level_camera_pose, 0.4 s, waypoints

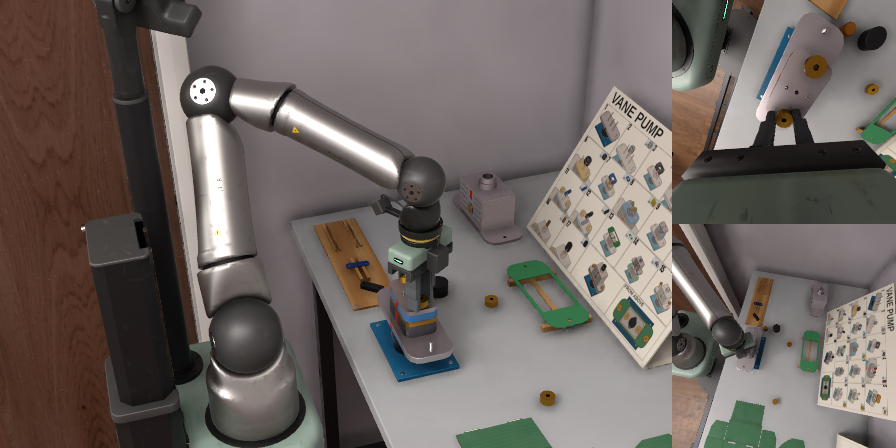R 92 1002 1327, 0 100 0, 66 0 75, 24. Base. Camera 1993, -3 54 84, 100 5 0
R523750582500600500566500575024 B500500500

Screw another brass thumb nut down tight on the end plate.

R523750582500600500600500496000
